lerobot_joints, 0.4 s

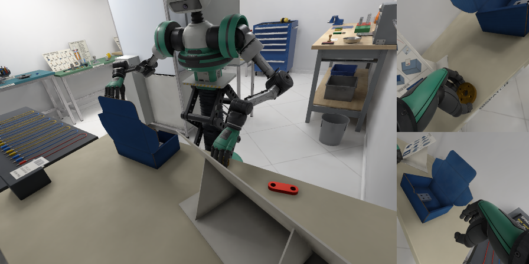R joints -4 53 8 130 60 -54 -1, 456 -231 974, 28 17 -94, 82 47 33, 36, tips 15 21 124, 21 72 125, 4 73 125, -13 73 121, -28 75 109. L joints 0 45 0 107 47 -60 -2, 467 339 816, -1 0 -100, -97 25 1, 50, tips 15 -15 124, 21 -81 125, 4 -79 125, -13 -73 122, -28 -75 109. Torso joints 282. Base. Camera 1019 654 1333, -69 -52 -51, -54 83 -11
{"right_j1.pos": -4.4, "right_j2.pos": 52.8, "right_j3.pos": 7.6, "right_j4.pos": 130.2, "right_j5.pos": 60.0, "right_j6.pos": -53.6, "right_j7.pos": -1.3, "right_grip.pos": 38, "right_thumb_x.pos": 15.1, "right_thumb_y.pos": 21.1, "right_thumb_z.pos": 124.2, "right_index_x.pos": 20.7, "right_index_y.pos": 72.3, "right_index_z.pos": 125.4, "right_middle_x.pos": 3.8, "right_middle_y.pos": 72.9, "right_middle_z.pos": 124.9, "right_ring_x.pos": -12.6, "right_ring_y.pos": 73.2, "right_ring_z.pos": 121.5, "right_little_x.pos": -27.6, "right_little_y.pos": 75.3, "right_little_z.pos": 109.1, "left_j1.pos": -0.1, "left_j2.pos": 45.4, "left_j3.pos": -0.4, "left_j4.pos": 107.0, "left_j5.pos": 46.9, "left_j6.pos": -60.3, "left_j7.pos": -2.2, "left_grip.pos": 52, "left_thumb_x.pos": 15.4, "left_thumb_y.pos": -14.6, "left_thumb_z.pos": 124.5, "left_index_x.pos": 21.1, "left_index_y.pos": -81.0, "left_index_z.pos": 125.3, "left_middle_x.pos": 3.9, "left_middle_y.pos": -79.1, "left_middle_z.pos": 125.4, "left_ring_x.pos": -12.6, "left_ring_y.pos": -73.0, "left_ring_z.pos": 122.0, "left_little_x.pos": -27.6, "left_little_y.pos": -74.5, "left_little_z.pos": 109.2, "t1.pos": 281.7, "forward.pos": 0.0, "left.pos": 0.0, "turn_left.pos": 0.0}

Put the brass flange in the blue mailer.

{"right_j1.pos": -4.6, "right_j2.pos": 52.8, "right_j3.pos": 7.8, "right_j4.pos": 130.2, "right_j5.pos": 60.1, "right_j6.pos": -53.6, "right_j7.pos": -1.4, "right_grip.pos": 38, "right_thumb_x.pos": 14.9, "right_thumb_y.pos": 21.8, "right_thumb_z.pos": 124.0, "right_index_x.pos": 20.7, "right_index_y.pos": 72.3, "right_index_z.pos": 125.4, "right_middle_x.pos": 3.8, "right_middle_y.pos": 72.8, "right_middle_z.pos": 124.9, "right_ring_x.pos": -12.6, "right_ring_y.pos": 73.1, "right_ring_z.pos": 121.5, "right_little_x.pos": -27.7, "right_little_y.pos": 74.7, "right_little_z.pos": 109.1, "left_j1.pos": 0.8, "left_j2.pos": 47.6, "left_j3.pos": 1.8, "left_j4.pos": 112.4, "left_j5.pos": 48.3, "left_j6.pos": -65.8, "left_j7.pos": 1.4, "left_grip.pos": 37, "left_thumb_x.pos": 17.1, "left_thumb_y.pos": -41.6, "left_thumb_z.pos": 118.5, "left_index_x.pos": 20.3, "left_index_y.pos": -62.6, "left_index_z.pos": 122.4, "left_middle_x.pos": 4.6, "left_middle_y.pos": -67.0, "left_middle_z.pos": 123.0, "left_ring_x.pos": -12.6, "left_ring_y.pos": -72.5, "left_ring_z.pos": 121.9, "left_little_x.pos": -27.5, "left_little_y.pos": -74.2, "left_little_z.pos": 109.2, "t1.pos": 281.7, "forward.pos": 0.1, "left.pos": 0.0, "turn_left.pos": 0.0}
